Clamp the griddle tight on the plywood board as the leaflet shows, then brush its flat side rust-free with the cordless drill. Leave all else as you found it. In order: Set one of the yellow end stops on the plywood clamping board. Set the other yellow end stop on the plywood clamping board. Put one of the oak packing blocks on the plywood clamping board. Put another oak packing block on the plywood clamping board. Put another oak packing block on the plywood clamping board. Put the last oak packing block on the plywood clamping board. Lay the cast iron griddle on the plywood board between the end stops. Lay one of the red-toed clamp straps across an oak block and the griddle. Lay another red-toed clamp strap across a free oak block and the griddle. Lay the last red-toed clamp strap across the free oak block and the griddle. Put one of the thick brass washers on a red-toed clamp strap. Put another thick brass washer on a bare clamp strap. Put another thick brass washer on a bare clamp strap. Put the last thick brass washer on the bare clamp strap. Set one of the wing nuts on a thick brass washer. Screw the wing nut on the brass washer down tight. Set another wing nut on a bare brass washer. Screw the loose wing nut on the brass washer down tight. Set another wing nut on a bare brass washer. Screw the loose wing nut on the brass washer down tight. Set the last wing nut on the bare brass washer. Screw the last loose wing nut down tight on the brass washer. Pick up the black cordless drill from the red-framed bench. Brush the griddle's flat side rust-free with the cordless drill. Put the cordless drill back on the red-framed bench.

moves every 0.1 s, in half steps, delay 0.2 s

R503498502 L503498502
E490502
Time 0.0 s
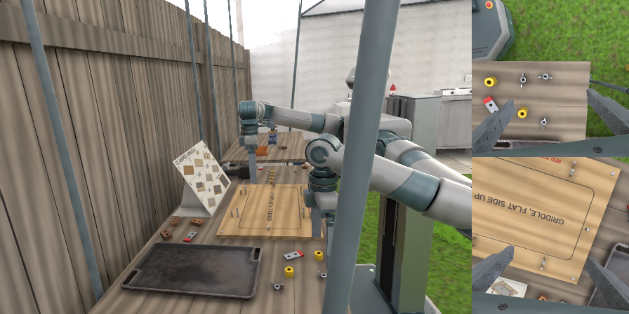C516 R511600521500600500497500400128e531546602 L548615408500600500497500400128e620578376

E465507
R502498501 E432515
E402521
E386525
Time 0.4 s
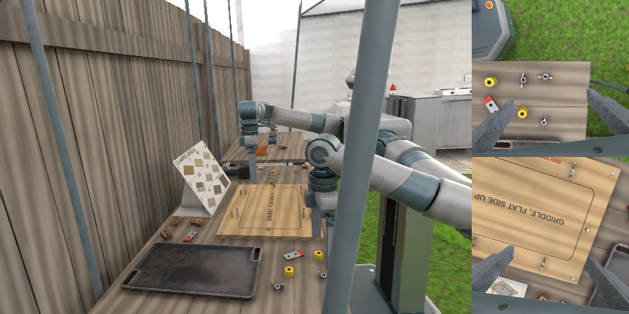C516 R511600521500600500497500400128e531546602 L548615408500600500497500400128e620578376

E388524
E409520
E443512
hold
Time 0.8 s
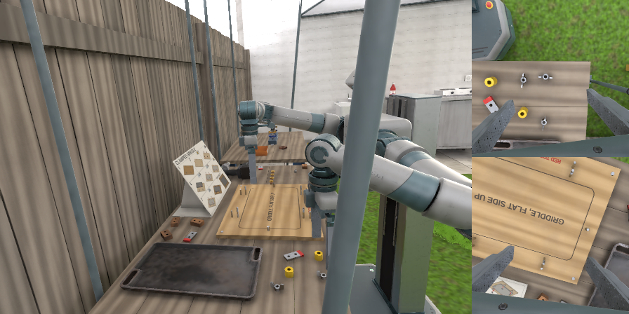C516 R511600521500600500497500400128e531546602 L548615408500600500497500400128e620578376

hold
hold
hold
hold
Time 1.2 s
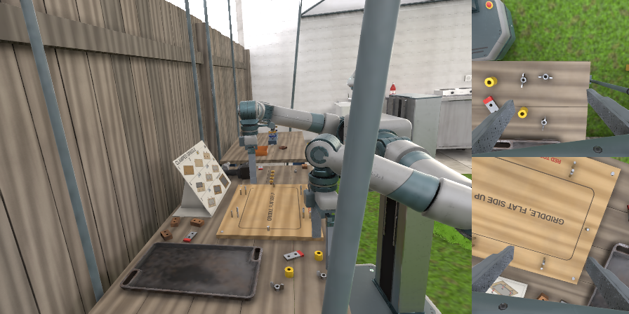C516 R511600520500600500497500400128e531546602 L548615408500600500497500400128e620578376

hold
L502496502
R502492502e500496496 L502490502e500490500
R502482502e500486496 L502480500e500480500
R502466502e500470496 L502466500e500466500
R502452502e500458496 L502454502e500450500
R502438502e500448496 L502440502e500438500
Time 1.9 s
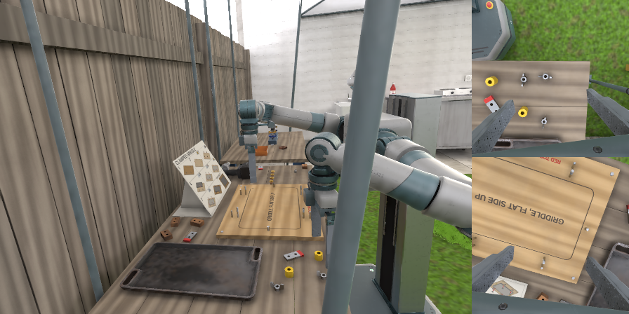C516 R511599520500600500497500400128e531545602 L548613408500600500497500400128e620577376

R502430502e500440496 L502430502e500428500
R502430502e500438496 L504428502e500428500
R504432502e500436496 L504430502e500428500
R504436502e500440496 L504434502e500432500
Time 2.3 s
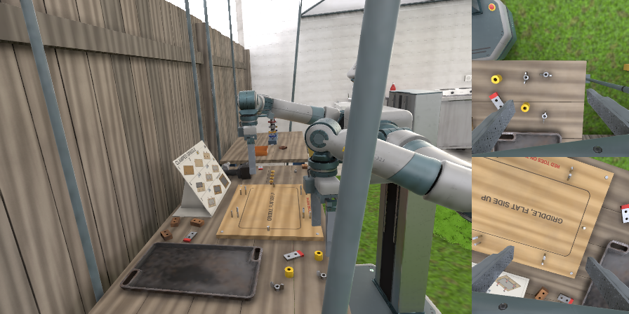C516 R510590520500600500497500400128e531537602 L548604408500600500497500400128e620569376

R502438502e500442496 L502438502e500434500
R502438504e500444496 L502438502e500436500
R502442504e500446496 L502442502e500440500
R502446502e500448496 L502444502e500444500
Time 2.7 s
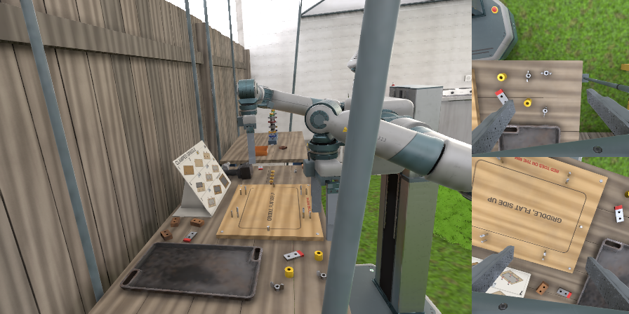C516 R511580520500600500497500400128e531527602 L548594408500600500497500400128e620558376

R502446502e500448496 L502446502e500444500
R502446502e500448496 L502444502e500442500
R502444502e500450496 L502444502e500442500
R502446502e498452496 L504446502e500444500
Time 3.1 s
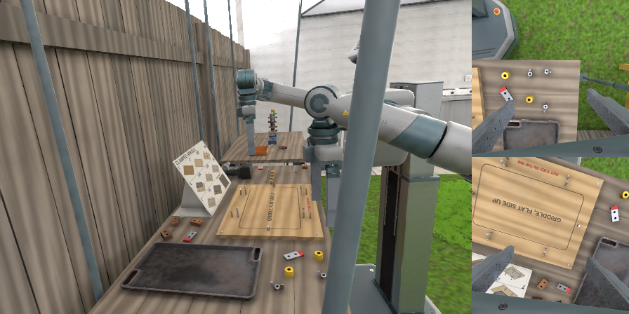C516 R511571521500600500497500400128e531518602 L548585408500600500497500400128e620550376

R502444502e498448496 L504444502e500442500
R502442502e498444496 L504442502e500438500
R504442502e498444496 L502442502e500438500
R504450502e498448498 L502450502e500446500
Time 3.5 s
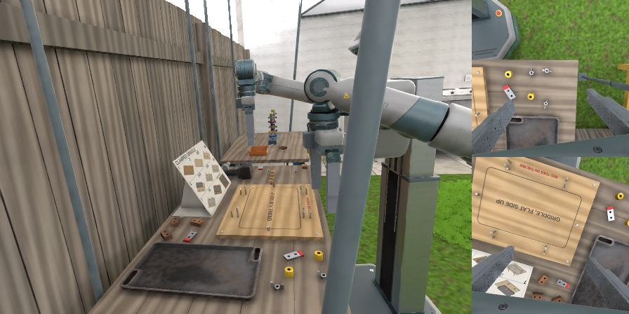C516 R510561520500600500497500400128e531507602 L548576408500600500497500400128e620539376

R504464504e498462498 L502462502e500460500
R502478504 Le500474500
hold
R502494502
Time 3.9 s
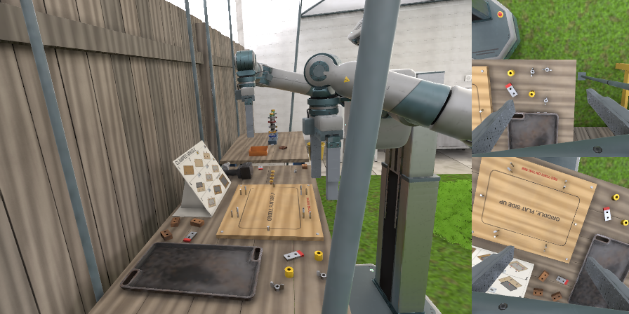C516 R511555521500600500497500400128e531501602 L548570408500600500497500400128e620533376

hold
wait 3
L502500504
L500502504
L498506504502498500500
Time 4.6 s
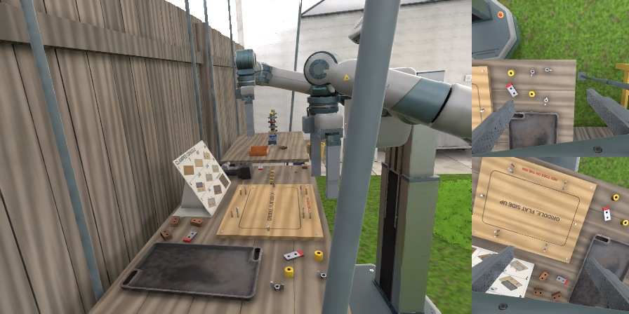C516 R511555521500600500497500400128e531500602 L548569408500600500497500400128e620532376

L496510504
L494514504504498500500e498504500
L492516506504498500500e496506500
L490518506504498500500e494510500
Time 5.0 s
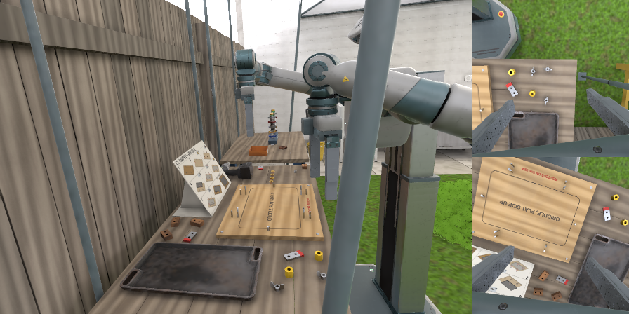C516 R511555521500600500497500400128e531500602 L547570408501600501498501400128e620532376

L490520508504496500500e494510500
L488524508504496500500e494506500
L486526508504496500500e494506500
L484528510504496500500e492504500
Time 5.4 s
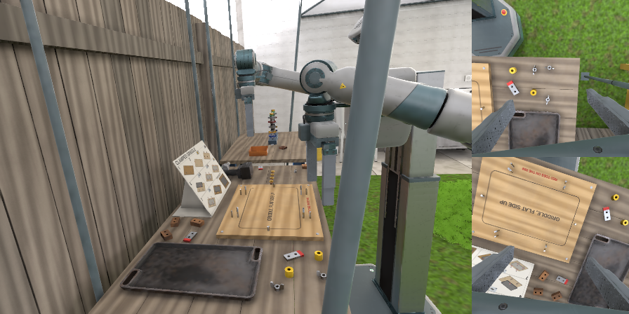C516 R511555521500600500497500400128e531500602 L545573409501600503499503400128e619534377

L484532510504496500500e488508502
L482534512506496500500e486512502
L480536513e484512502
L478538513506496500500e484516502
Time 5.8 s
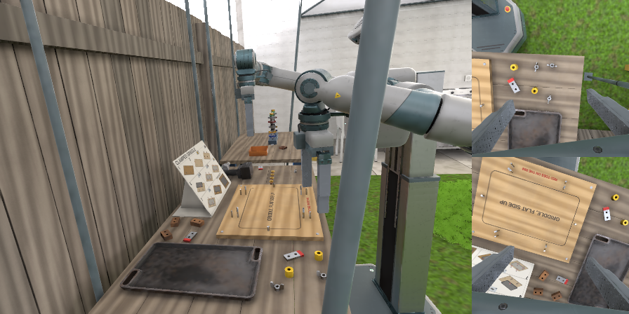C516 R511555521500600500497500400128e531500602 L542578410501600505501505400128e618534377

L478538513e484516502
L476538515504496500500e482516502
L476540517504496500500e476516505
L474540517e476516505
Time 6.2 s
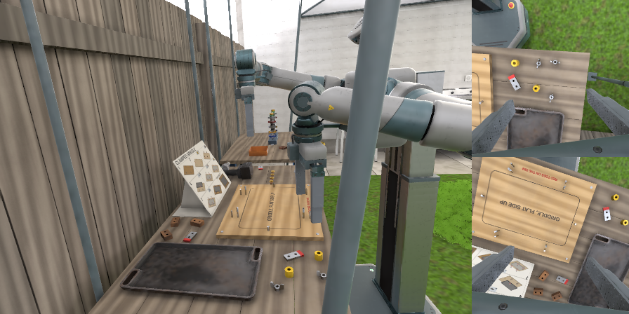C516 R511555521500600500497500400128e531500602 L539585412502600508503508400128e616536377

L474540515e476514505
L474540515502498500500e474506505
L474538515502496500500e474504505
L474538513e476506505
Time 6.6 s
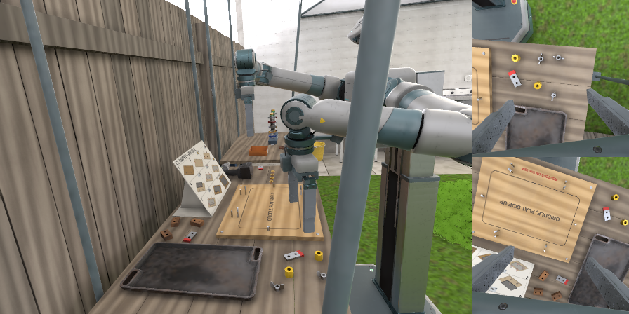C516 R511555521500600500497500400128e531500602 L535591414502599510505510401128e612538378

L476536511e476502505
L476536509498498500500e474498505
L476534507e474494505
L478532505496498502500e472498507
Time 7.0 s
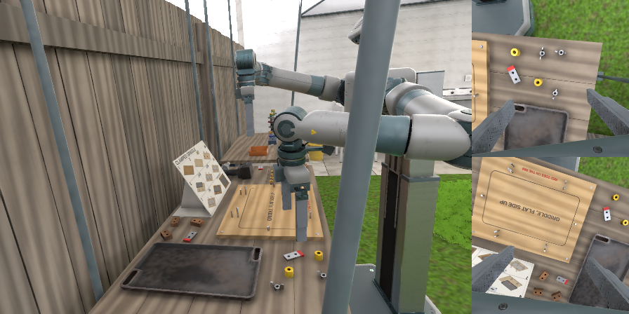C516 R511555521500600500497500400128e531500602 L530598416502599511507511401128e609538379

L480530503496498502500e476492505
L482530500496498502500e478492505
L482526496496498500500e476488505
L482524494496496500500e478490505
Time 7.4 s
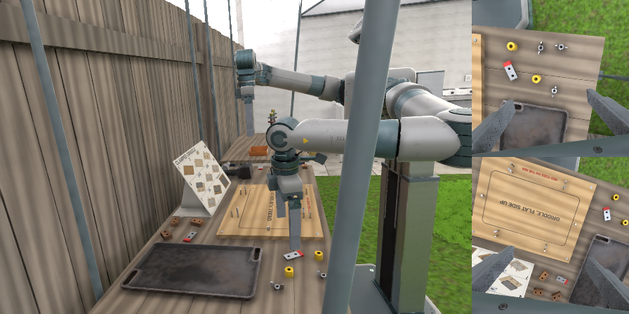C516 R511555521500600500497500400128e531500602 L527604417502599510508510401128e605537379

L484522492494496500500e478488505
L486520490e480488505
L488518490494498502500e482490504
L490516488494498502500e482490504
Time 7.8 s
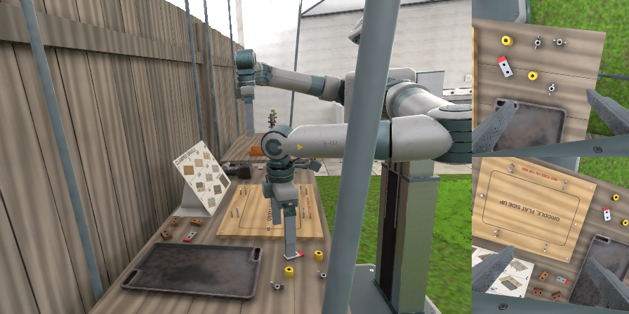C516 R511555521500600500497500400128e531500602 L523609415502600507510507401128e601534380

L492514488494498502500e486486502
L492510486494498502500e482486504
L494508486494498502500e488486502
L494508488494498500500e484490504
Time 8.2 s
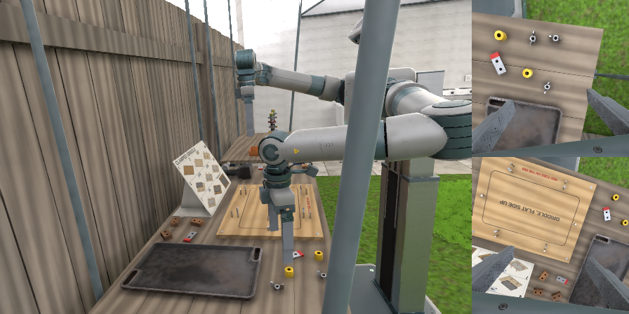C516 R511555521500600500497500400128e531500602 L521612414501600505511505401128e600533380

L496506488e488490502
L498504490496500500500e490492502
L500502492496500500500e492494502
L500502494e490496502
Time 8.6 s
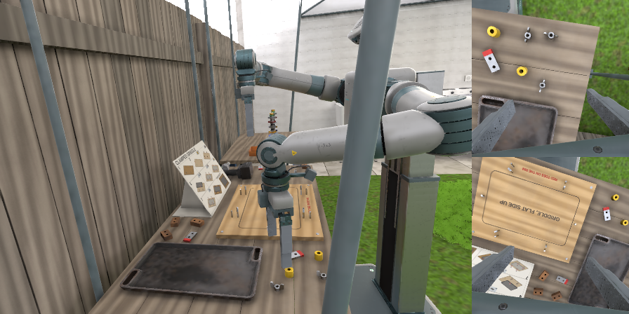C516 R511555521500600500497500400128e531500602 L520613411501600502512502401128e598530381

Le492494500
L500500498498498502500
hold
hold
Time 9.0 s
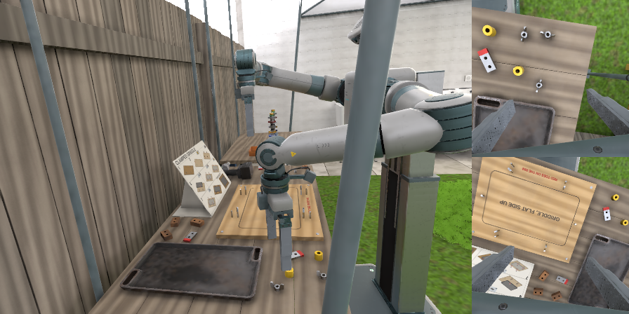C516 R511555521500600500497500400128e531500602 L520614410501600500512500401128e598530381

L502496502500500500500
hold
hold
hold
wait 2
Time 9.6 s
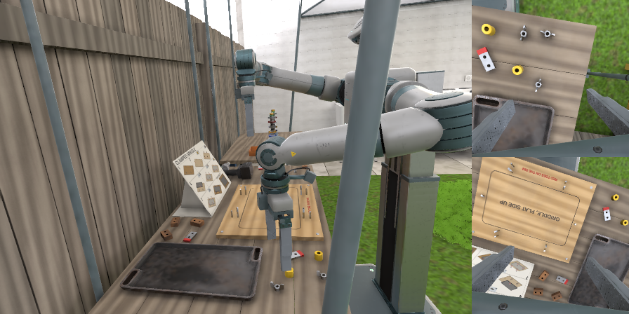C516 R511555521500600500497500400128e531500602 L519614410500600500512500401128e598529381

L504494504
hold
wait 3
B494499496
B481497486
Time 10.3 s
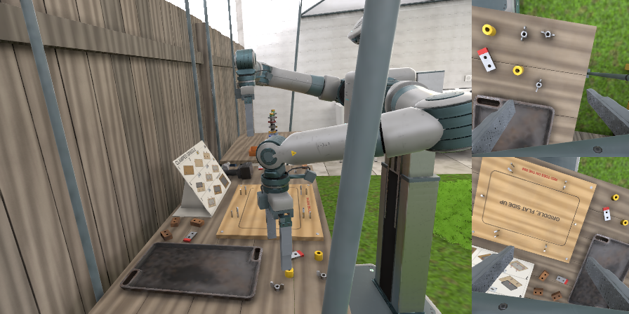C516 R511555521500600500497500400128e531500602 L520614410500600500512500401128e598529381

B465495474
B453494465
B449494462
B452494465
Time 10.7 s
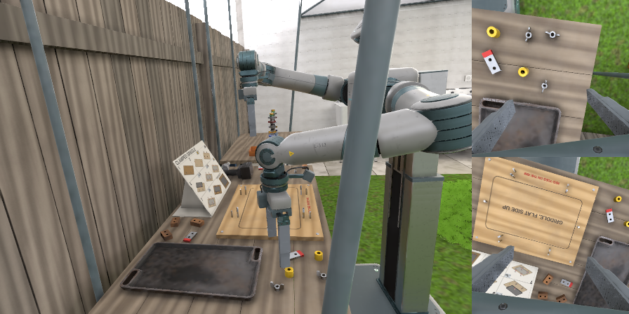C516 R519555529501600501492501400128e549499612 L522615418501600500507500400128e601529386

B463495473
B480497485
hold
hold
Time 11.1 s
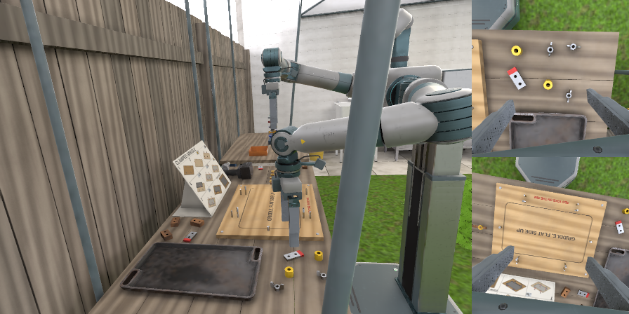C516 R539554543500600500483500401128e569500620 L531613432500600500498500400128e604529392

hold
hold
hold
hold
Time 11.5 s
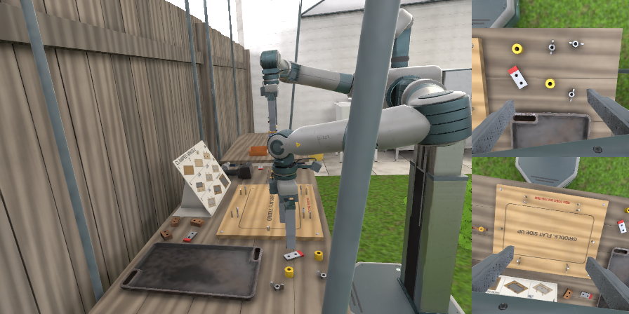C516 R536556543501600500482500402128e570500621 L529615432501600500497500400128e603529392

hold
hold
hold
hold
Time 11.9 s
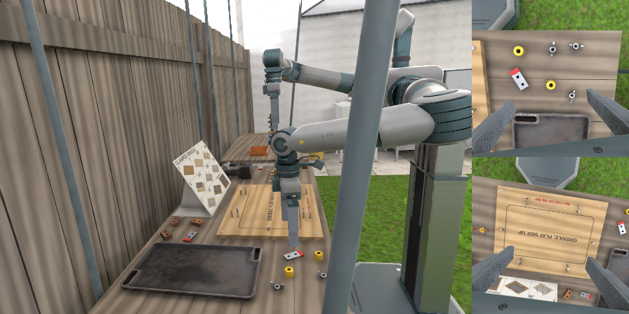C516 R539554543500600500482500402128e571500621 L531613433500600500497500400128e604529392

hold
L504516501500500500460
L502538502500500500460
L500566502500500500460
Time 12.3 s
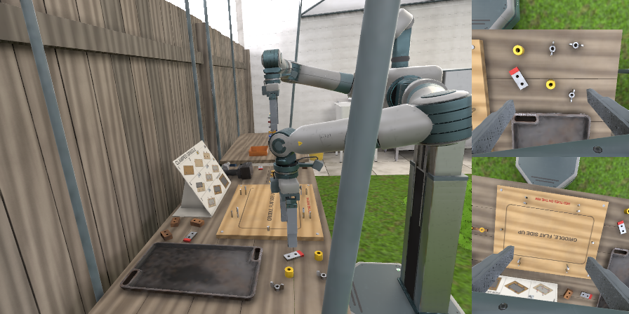C516 R538555543500600500482500402128e570500621 L530614433500600500497500400128e604529392

L500584502500500500474
L500588502
L502582502
L502570502
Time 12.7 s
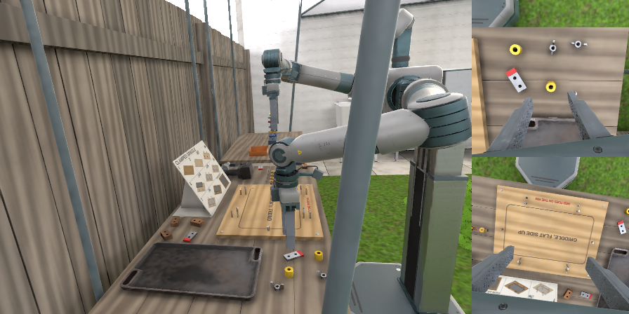C516 R538555543500600500482500402128e570500621 L530622433501600500497500400062e602531393

L502558502498500502500
L502540502
L502520502
hold
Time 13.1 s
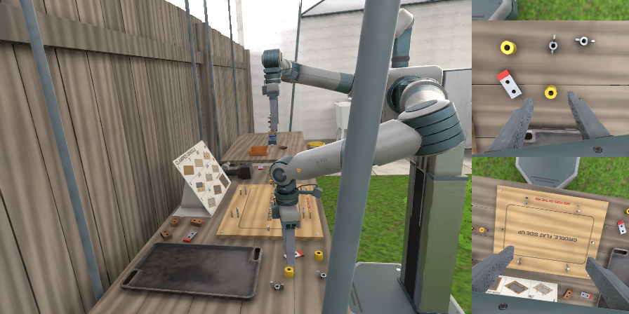C516 R538555543500600500482500402128e570500621 L530635433501600500497500400062e599535395

hold
hold
L502510502500500500482
L502524502
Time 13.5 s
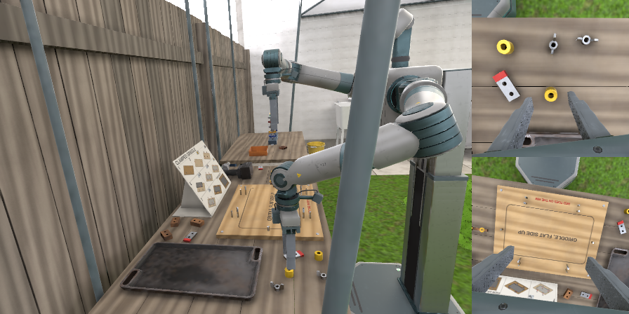C516 R538555543500600500482500402128e570500621 L530638433500600500497500400062e599536395

L502536500e482510511
L502542500e482510511
L502542502e484512511
L502538502e484512511
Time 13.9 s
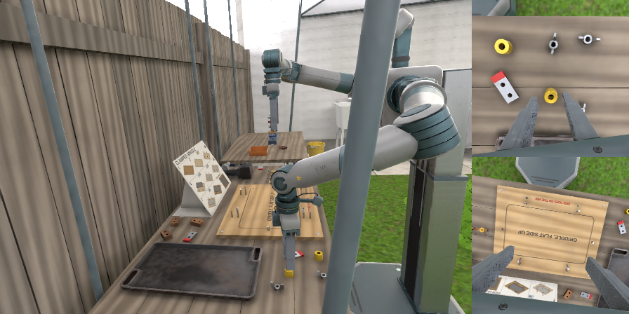C516 R538555543500600500482500402128e570500621 L530641433500600500497500400044e598537396

L502526502
hold
L502504502
L502500502500500502475
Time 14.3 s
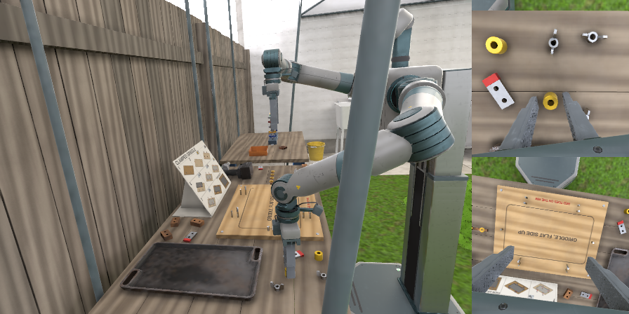C516 R538555543500600500482500402128e570500621 L530648433500600500497500400044e596538397

hold
hold
L502498502500500500500
hold
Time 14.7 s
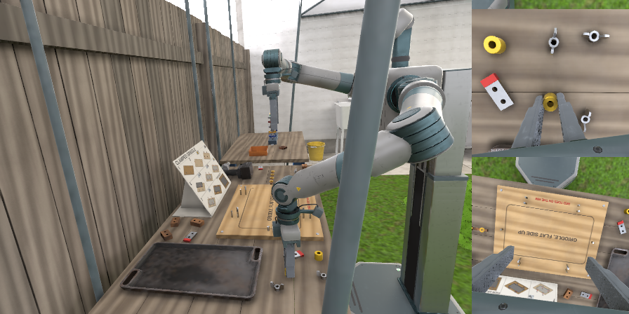C516 R538555543500600500482500402128e570500621 L530648433500600500497500400024e596538397

L502498502500500500493
L502498502500500500504
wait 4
L502470502
L502440502
L501406506500502500500
L501388516500506500500
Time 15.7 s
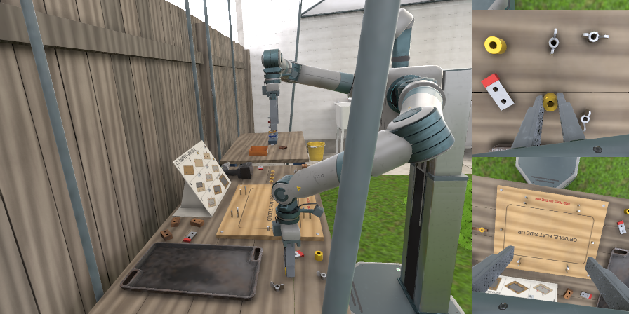C516 R538555543500600500482500402128e570500621 L530647433500600500497500400024e596538397

L497392549500516500500
L489406585500528500500
L482438625498540498500e428486543
L478466652498548498500e405490561
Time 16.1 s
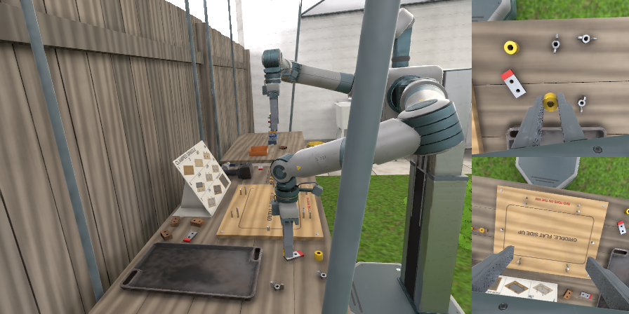C516 R538555543500600500482500402128e570500621 L530631436499600500492500400024e599534395

L477486669500552498500e394498576
L478494673500554500500e393500584
L478496673500556500500e393506594
L479504668500554502500e396508602
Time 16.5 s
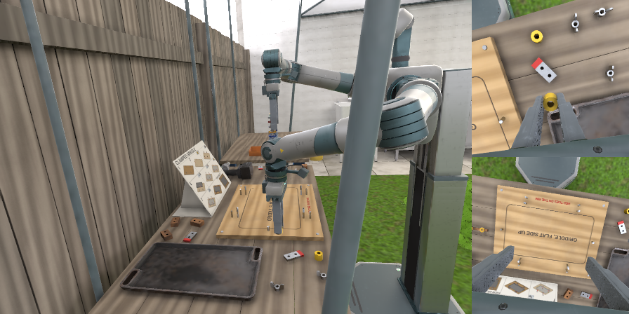C516 R538555543500600500482500402128e570500621 L526625460500600499467500405024e587532402

L481522646502546500500e410518597
L484544617502536500500e428528586
L491560577502524500500e450532564
L496562545500514502500
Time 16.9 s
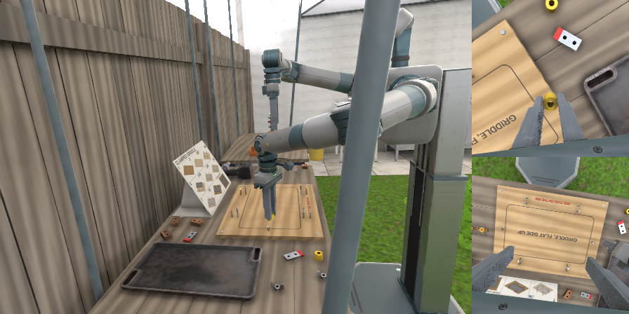C516 R538555543500600500482500402128e570499621 L522627485500600499442500418024e571533417

L502546522500508502500
L502524510
hold
L502502502
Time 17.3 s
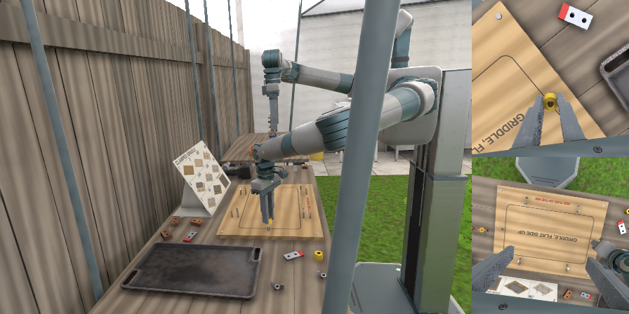C516 R538555543500600500482500402128e570500621 L521636492500600500436500423024e565538425

hold
hold
hold
hold
L502498502
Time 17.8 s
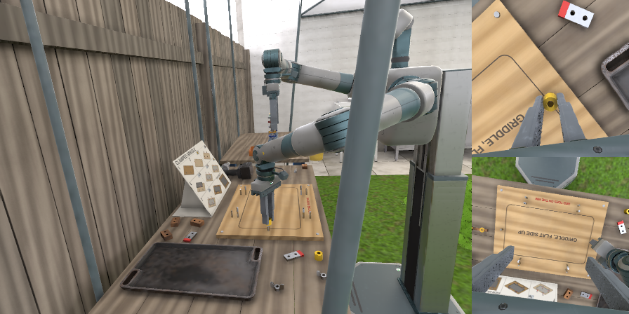C516 R538555543500600500482500402128e570500621 L521637492500600500435500424024e564539426

L502502500
L502508500
L502510500
L502512502
L502512502
L502512502
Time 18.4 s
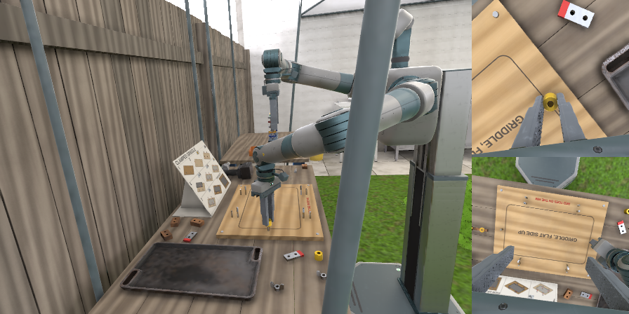C516 R538555543500600500482500402128e570500621 L521639492500600500435500424024e564539426

L502510502
L502510502
L502512502
L502512500
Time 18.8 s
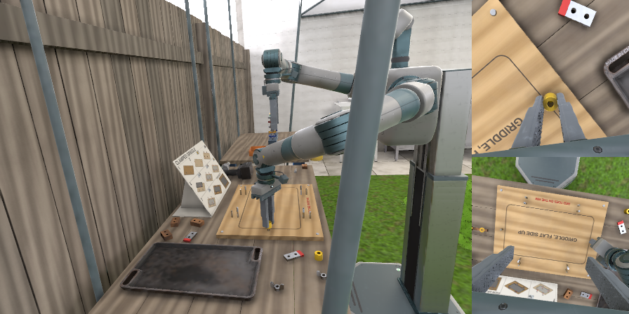C516 R538555543500600500482500402128e570500621 L521641492500600500435500424024e564540426

L502512500
L502508502
L502504502
hold
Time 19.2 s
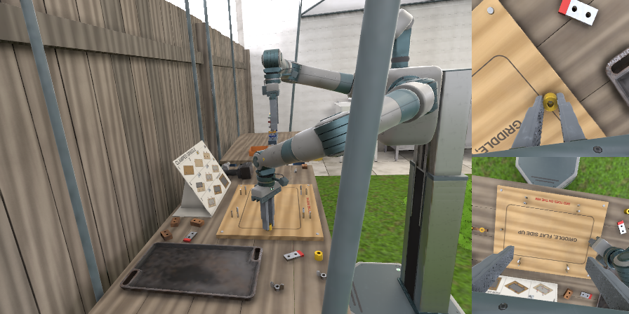C516 R538555543500600500482500402128e570500621 L521643492500600500435500424024e564542427

hold
hold
R501518538 L502498502500500500512
R498538578
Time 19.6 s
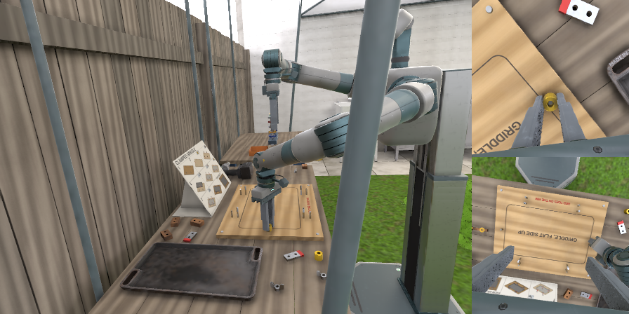C516 R538555543500600500482500402128e570500621 L521644492500600500435500424024e564542427

R495558619
R495568643 L503492504
R495574653 L502470502
R495578655 L506444497
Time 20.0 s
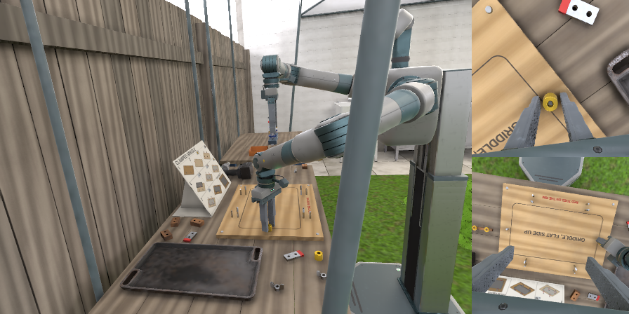C516 R537562558500600500482500402128e572505635 L521644492500600500435500424036e564542427

R495578655e542552623 L519418480
R495578657 L538408461500500500526
R496578659 L565424430500502500500
R496578659 L588450403
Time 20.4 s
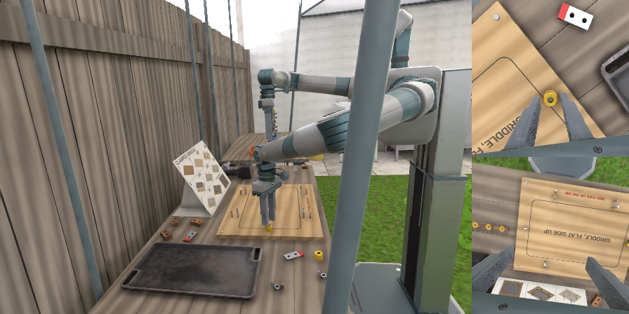C516 R535575582500600500482500402128e579514656 L523633490500600500435500424041e567537422

R496578659 L604474386e607482394
R493578658 L612488377e620486396
R493578658 L614496374500502498500
R494578660 L612502377
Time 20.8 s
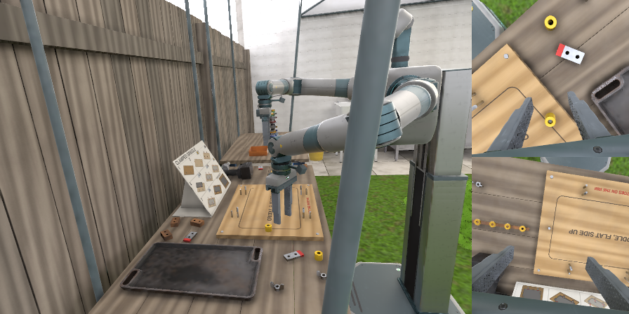C516 R534587607500600500482500402128e589522673 L537627473499600500435500424062e583533406

R494578660 L601520393500502498500
R494578660 L584538412
R492578660 L557554441
R493578658e557534547 L534558465
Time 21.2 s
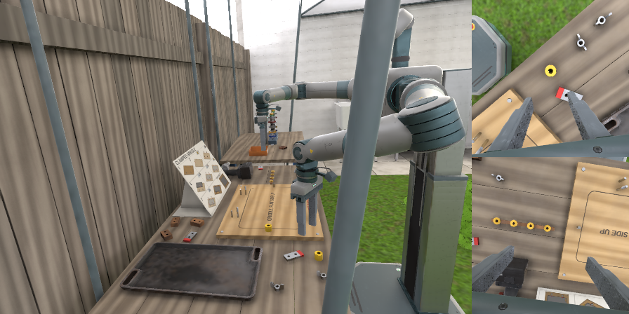C516 R533598629501600500482500402128e597528682 L552629457500600500434500425062e600533394

R494574647e549530538 L515544483
R494564629e537522528
R498544590 L504510497
hold
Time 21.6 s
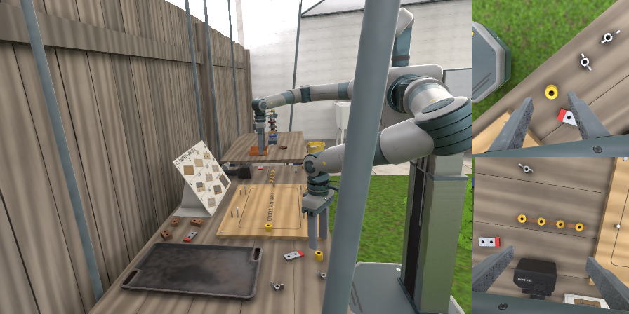C516 R532610653501600499482499402128e607534691 L557637451500600500434500425062e607534391

hold
R503500506
hold
hold
